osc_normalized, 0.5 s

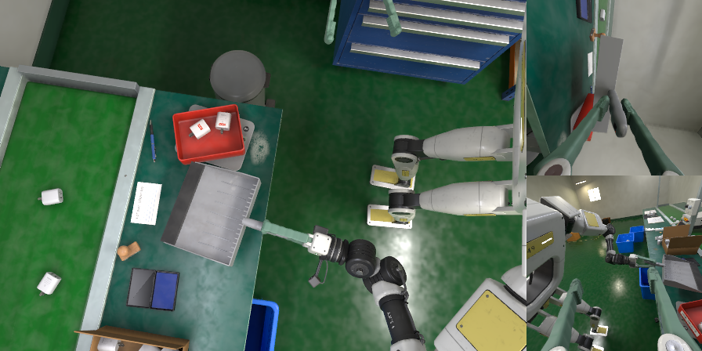R 467 -107 450, -25 91 -33, 97 26 -3, 124. L 603 300 168, 98 -17 -6, 5 -4 100, 21. Camera 605 363 1157, 3 -20 -98, -99 -15 0

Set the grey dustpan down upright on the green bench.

[0.000, 0.000, 0.000, 0.000, 0.000, 0.000, -1.00, 0.021, -0.063, -0.524, -0.067, -0.105, 0.224, 1.00]
